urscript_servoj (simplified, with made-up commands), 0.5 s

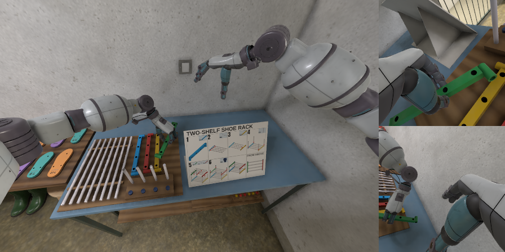R joints 83 57 -48 115 80 -61 6, 692 -165 422, 20 20 -96, 67 69 28, 119, tips 21 -14 152, 30 130 154, 6 130 155. L joints 94 34 -94 80 -64 64 103, 699 63 85, 1 3 -100, 38 92 3, 17, tips 22 -39 153, 30 -76 155, 5 -76 154. Torso joints 514. Base. Head -7 43. Camera 174 -10 690, 72 -9 -69, -12 -99 0
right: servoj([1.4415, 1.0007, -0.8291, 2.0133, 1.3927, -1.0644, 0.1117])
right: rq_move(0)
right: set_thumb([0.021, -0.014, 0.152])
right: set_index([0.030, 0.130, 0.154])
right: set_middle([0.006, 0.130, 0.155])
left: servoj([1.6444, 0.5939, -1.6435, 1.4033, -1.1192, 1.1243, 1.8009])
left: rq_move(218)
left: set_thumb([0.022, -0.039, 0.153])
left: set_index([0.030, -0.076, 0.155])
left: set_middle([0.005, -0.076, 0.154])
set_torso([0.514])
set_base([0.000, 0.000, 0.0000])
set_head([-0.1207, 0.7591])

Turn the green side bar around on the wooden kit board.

right: servoj([1.4406, 1.0008, -0.8288, 2.0126, 1.3939, -1.0632, 0.1107])
left: servoj([1.6451, 0.5649, -1.6392, 1.3588, -1.1066, 1.1954, 1.7038])
left: rq_move(250)
left: set_thumb([0.023, -0.051, 0.149])
left: set_index([0.029, -0.069, 0.152])
left: set_middle([0.006, -0.072, 0.153])
set_base([0.000, 0.000, -0.0002])
